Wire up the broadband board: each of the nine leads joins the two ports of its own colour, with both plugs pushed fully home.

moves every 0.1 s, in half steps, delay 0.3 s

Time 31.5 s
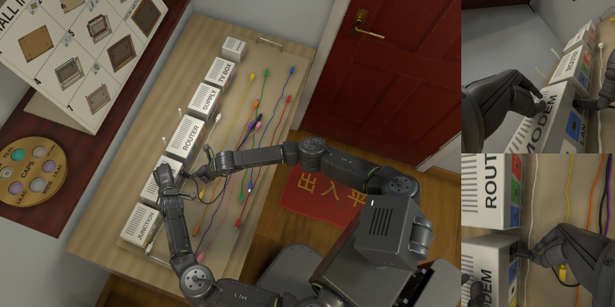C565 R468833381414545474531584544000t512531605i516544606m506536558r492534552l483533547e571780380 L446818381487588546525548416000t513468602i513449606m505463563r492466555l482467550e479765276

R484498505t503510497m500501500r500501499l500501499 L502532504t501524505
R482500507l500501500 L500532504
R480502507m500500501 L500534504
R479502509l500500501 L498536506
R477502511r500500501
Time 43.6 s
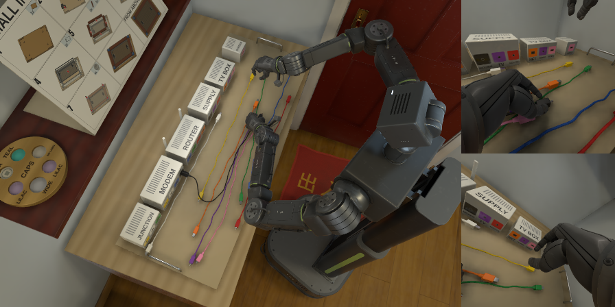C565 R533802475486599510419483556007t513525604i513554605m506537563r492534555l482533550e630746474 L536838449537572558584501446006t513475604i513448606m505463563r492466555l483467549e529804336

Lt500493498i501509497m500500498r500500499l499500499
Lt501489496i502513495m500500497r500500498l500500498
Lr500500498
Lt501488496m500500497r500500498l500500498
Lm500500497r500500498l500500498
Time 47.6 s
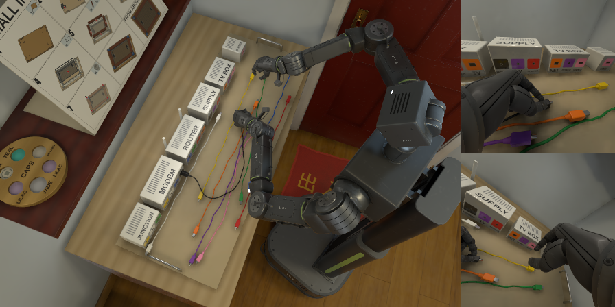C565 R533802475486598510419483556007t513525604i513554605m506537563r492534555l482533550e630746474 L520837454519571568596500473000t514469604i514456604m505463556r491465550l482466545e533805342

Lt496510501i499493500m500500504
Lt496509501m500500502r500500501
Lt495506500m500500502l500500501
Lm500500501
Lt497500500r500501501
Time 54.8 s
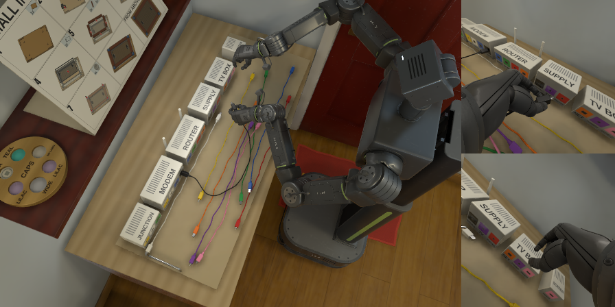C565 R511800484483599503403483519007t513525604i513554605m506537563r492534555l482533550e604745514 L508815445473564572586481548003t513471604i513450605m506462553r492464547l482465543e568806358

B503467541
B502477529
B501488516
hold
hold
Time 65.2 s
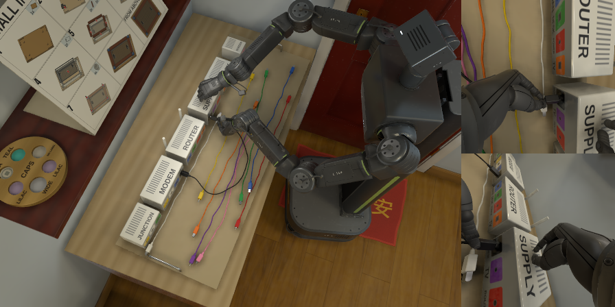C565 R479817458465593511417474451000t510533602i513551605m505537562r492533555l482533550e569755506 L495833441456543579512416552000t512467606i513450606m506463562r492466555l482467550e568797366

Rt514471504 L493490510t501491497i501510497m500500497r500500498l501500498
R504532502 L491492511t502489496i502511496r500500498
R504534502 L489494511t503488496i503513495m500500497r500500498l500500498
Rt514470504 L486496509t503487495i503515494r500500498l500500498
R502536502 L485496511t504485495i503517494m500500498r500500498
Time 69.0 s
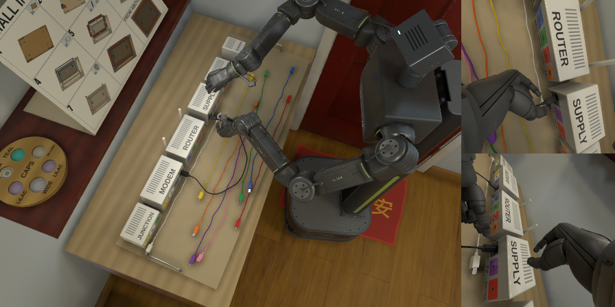C565 R490803460465593510417474451004t513527605i513551605m505537562r492533555l482533550e577745518 L495823436467542585535422552013t513479604i513443605m506463562r492466555l482467550e567794355

R529500522 L510482493492540529500
R521500515 L514484495492540529500
L516486495490540529500
L518486495490540529500
L518488495490540529500
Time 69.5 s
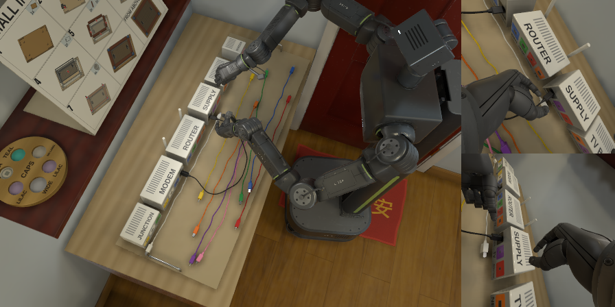C565 R497802466466593510416475451003t513528604i513551605m505537562r492533555l482533550e583745525 L496819435484543589564436543013t513479604i513443605m506463562r492466555l482467550e567792348

L522490495490540529500
L524492497490542527500
L526496496490542527500e494480470
L528498498492542529500e494478472
L532500496492540529500
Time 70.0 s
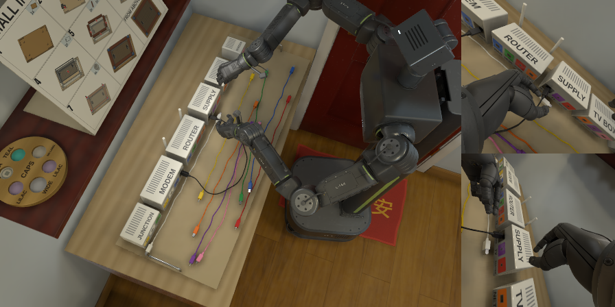C565 R498802467466593510416475451003t513528604i513551605m505537562r492533555l482533550e583745525 L500816434501549587585454525013t513479604i513443605m506463562r492466555l482467550e567789341

L534502496492540529500
L538504498490540527500
L540506498490540529500
L542510498490540529500
L544514497490540529500
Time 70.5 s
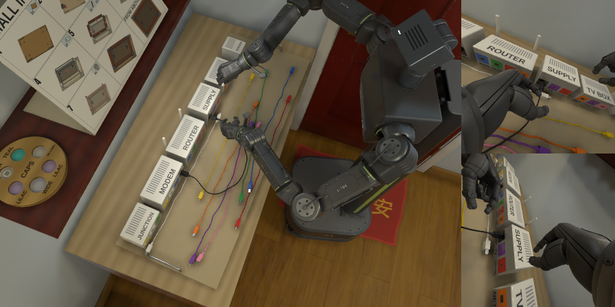C565 R498802467466593510416475451003t513528604i513551605m505537562r492533555l482533550e583745525 L507817434515556581596473500013t513479604i513443605m506463562r492466555l482467550e566786335

L548516497492540527500
L548518497491538525500
L548518497493532520500
L546516497495522514500
L536514496496514508500
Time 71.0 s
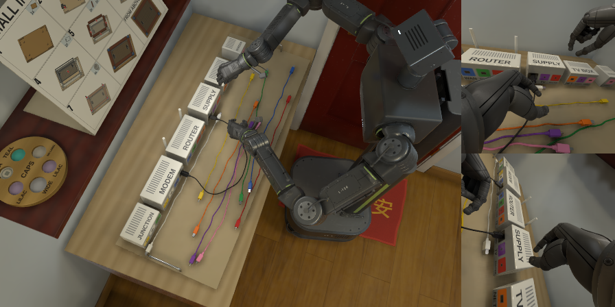C565 R498802467466593510416475451003t513528604i513551605m505537562r492533555l482533550e583745525 L516820433525566571596492474013t513479604i513443605m506463562r492466555l482467550e567783331

hold
hold
hold
hold
L502498500
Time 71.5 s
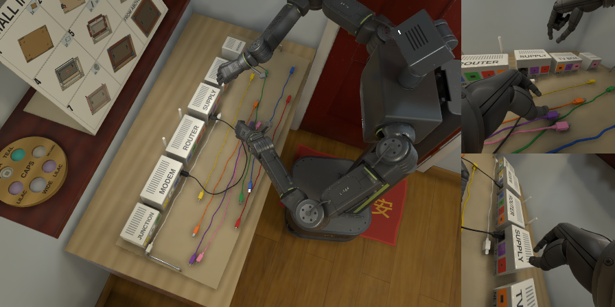C565 R498802467466593510416475451003t513528604i513551605m505537562r492533555l482533550e583745525 L523823432528571565592499461013t513479604i513443605m506463562r492466555l482467550e568783329

hold
L504496500
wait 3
L506524508500504502500t500498500i500502500
L511548517500508502500t500497500i500503500
L516570527500510502500t500499500i500501500e494518534
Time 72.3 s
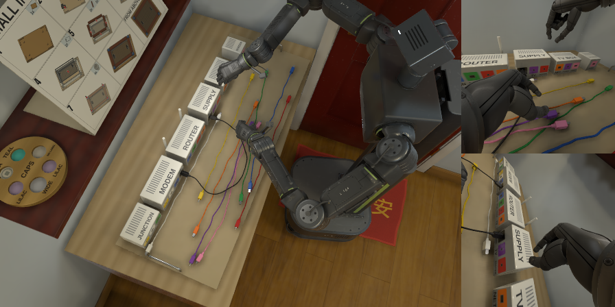C565 R498802467466593510416475451003t513528604i513551605m505537562r492533555l482533550e583745525 L523823433528571565592499461013t513479604i513443605m506463562r492466555l482467550e568783329

L518576529500510502500t500499500i500502500e494520538
L518566527t500494499i501507499m500500498r500500499l500500499e496522536
L513552521t499500500i500501500m499500500r499500500l500500499
L511530513500500500500l501500500
Lm500500501l500500501
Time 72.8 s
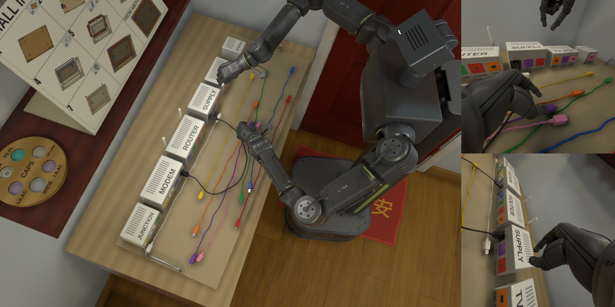C565 R498802467466593510416475451003t513528604i513551605m505537562r492533555l482533550e583745525 L525834437531571564590500456010t513476604i513445605m506463562r492466555l482467550e567787335

hold
Lt500498500i500502500
Lt500496500i500504500
Li500504500
Lt500496500i500504500
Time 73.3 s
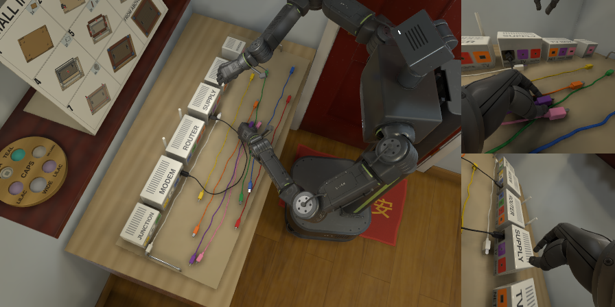C565 R498802467466593510416475451003t513528604i513551605m505537562r492533555l482533550e583745525 L527839439531571563590500456009t512476604i513446605m505463562r491466555l482467550e568789337

Lt500499500i500502500
Lt501494499i501507498m500500499r500500499l500500499
Lt501489497i502512496m500500497r500500497l501500498
Lt501487496i502513495
Lm500500497l501500498
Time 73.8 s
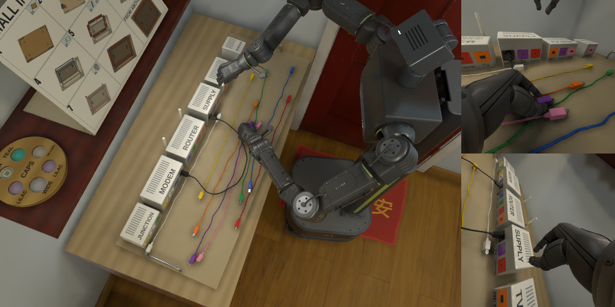C565 R498802467466593510416475451003t513528604i513551605m505537562r492533555l482533550e583745525 L527839439531571563590500456004t512473604i513450606m505463562r491466555l482467550e568789337

Lm500500497r500500498l501500498
L502496498r500500498
L500482496m500500497r500500498l500500498
L500466492
L497452490500498498500m500500498r500500498l500500498
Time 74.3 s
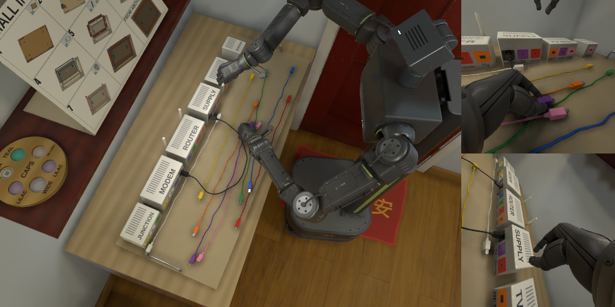C565 R498802467466593510416475451003t513528604i513551605m505537562r492533555l482533550e583745525 L527839439531571563590500456003t512472604i513451605m506463558r491466552l483467547e568789337

L500446492502492494500m500500498r500499498
L502448492505484488500
L502450494507476484500m500500498r500499498l500499498
L502450496509470479500
L502450496509468477500
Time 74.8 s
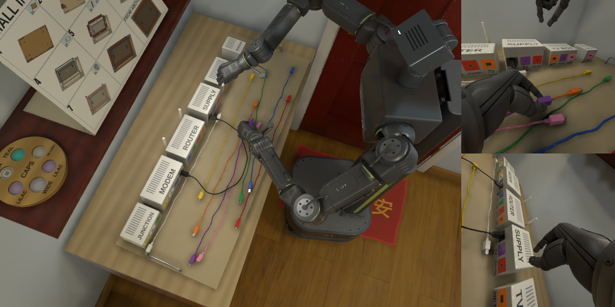C565 R498802467466593510416475451003t513528604i513551605m505537562r492533555l482533550e583745525 L526831438531569565591498459003t512472604i513451605m506463555r492466549l482467545e568787334

L502452496509470477500
L502456496507474482500
L504470498505482488500t502488496m500499499r500499499l500499500
L502482498504490494500
hold
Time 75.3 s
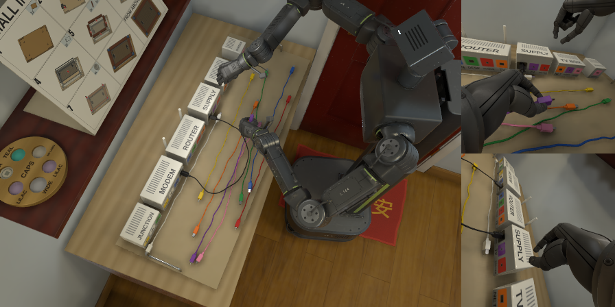C565 R498802467466593510416475451003t513528604i513551605m505537562r492533555l482533550e583745525 L526820437526561575597485479003t512472604i513451605m506463553r492465548l482466543e572790332

L502498500
hold
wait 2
R492498502 L494498504502490492500t502485495i503515494m500500501
R480500505 L484500509505480486500t503477491i505522490
R466504508 L477500513507470480500t503475489i505525488
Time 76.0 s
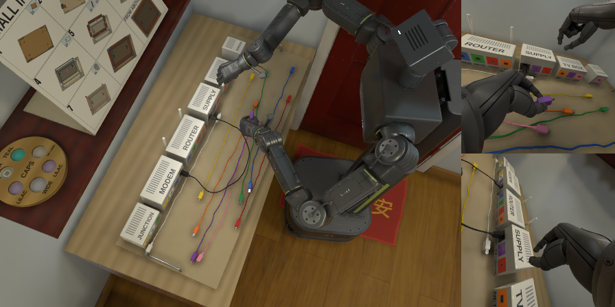C565 R498802467466593510416475451003t513528604i513551605m505537562r492533555l482533550e583745525 L526818437524559577597483483003t512472604i513451605m506462552r492464547l481465543e572791332

R461512510 L473502516509464475500t503475489i505525487r500499500e502522536
R457522513 L471502516510462473500
R457534511502500502500 L473504516510460471500t504475489m500500499
R463546510 L473504516510460471500
R470552506 L475506514510460473500
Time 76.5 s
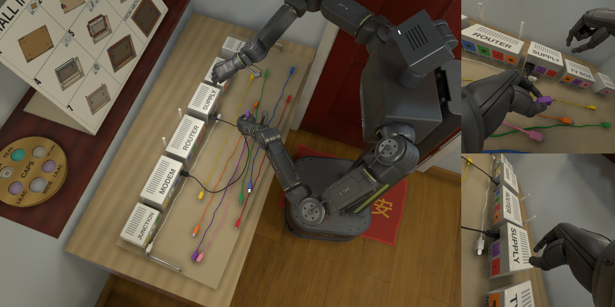C565 R491804468466593510416475451003t513528604i513551605m505537562r492533555l482533550e580745522 L521819440517552584595469500003t512472604i513451605m506462553r492464547l481465543e573795337

R480552505 L475508514510460473500
R490550503 L475508514510460473500
R496544500 L477510513508460471500
R498536500 L479510515508460471500
R500528500 L479512513508460473500e501510548
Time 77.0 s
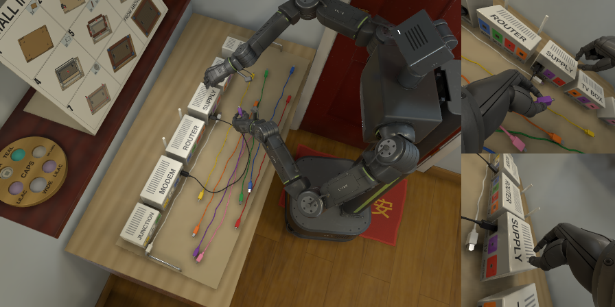C565 R485814470465593511417475451003t513528604i513551605m505537562r492533555l482533550e576751517 L514820443502544590583450523002t512472604i513451605m506462552r492464547l481465543e575800347

R500530502 L479514513510460473500
Rt504494502 L475516514510460471500
Rt505492503 L475518514510462471500
R494524502500500498500t506490504 L475518514508462471500
Rt507489505 L477520513508462471500
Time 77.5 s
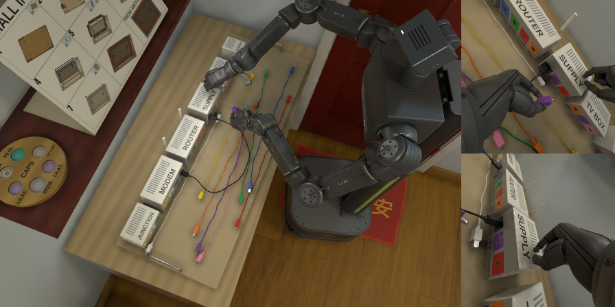C565 R486817470465593511417474451000t509534601i513551605m505537562r492533555l482533550e576754516 L510822446484539591563433540002t512472604i513451605m506462552r492464547l481465543e575803357

Rt508487505 L477520511510460471500
Rt509486505 L479520511508460471500
Rt510485504 L481520511509464475500
Rt510484504 L481522511507470480500
Rt511483504 L477528511505480486500
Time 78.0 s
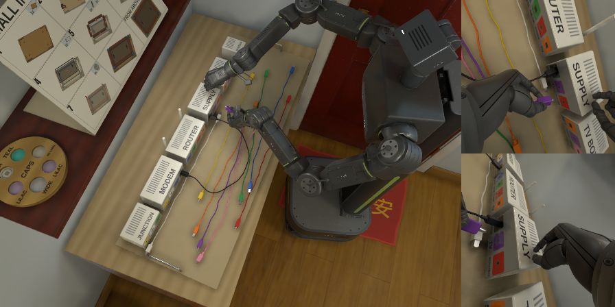C565 R485817470465593511417474451000t509534603i513551605m505537562r492533555l482533550e576754516 L505826449467537587535420548002t512472604i513451605m506462552r492464547l481465543e576803367

Rt511482504 L475532510
R496528500t512481504 L478526507
Rt512480504
Rt513479504
Rt513479503
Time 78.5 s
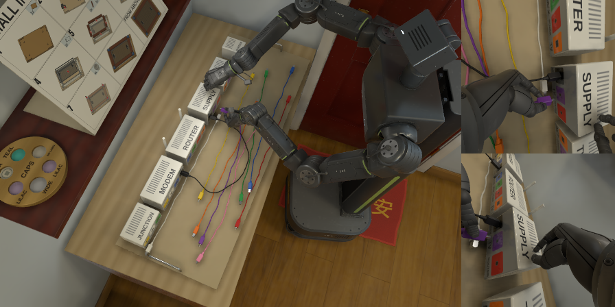C565 R485817470465593511417474451000t510533603i513551605m505537562r492533555l482533550e576754516 L500831451459538583520415549002t512472604i513451605m506462552r492464547l481465543e576802374

Rt514478503
Rt515477503
Rt515477503
Rt516476503
L494506500e494496496
Rt516475503 L492506500
hold
Rt517474502
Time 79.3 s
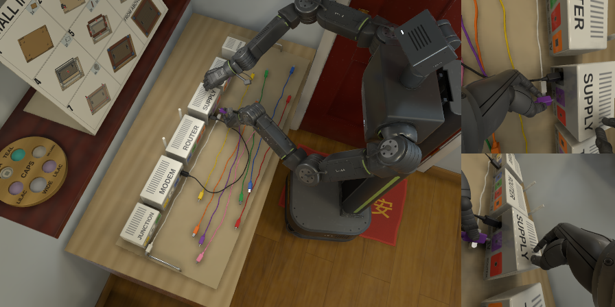C565 R485817470465593511417474451000t511531603i513551605m505537562r492533555l482533550e576753516 L500831451459538583520415549002t512472604i513451605m506462552r492464547l481465543e575802375

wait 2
Rt516474502
Rt516474503
R502528500 L494502502500500498500
R502526500 L490502503498500496500
R502524500t515474503 L486502505498498494500
R502522502t515475503 L486502505498498494500e483482509
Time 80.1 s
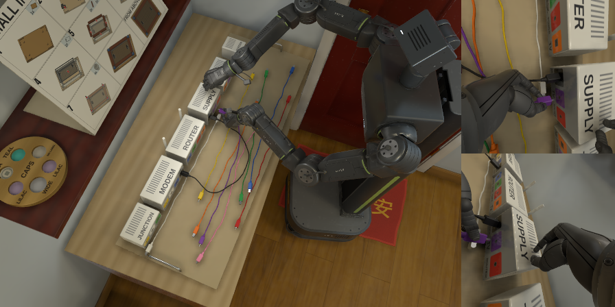C565 R484817470465593511417474451001t511530602i513551605m505537562r492533555l482533550e576753516 L499832451459538583520415549002t512472604i513451605m506462552r492464547l481465543e575802374

Rt515476503 L488502505e480482503
L490500503e480484499
Rt514477503 L490502503e486486501
Rt513477503 L490500503e490490503
Rt513478503 L490500503
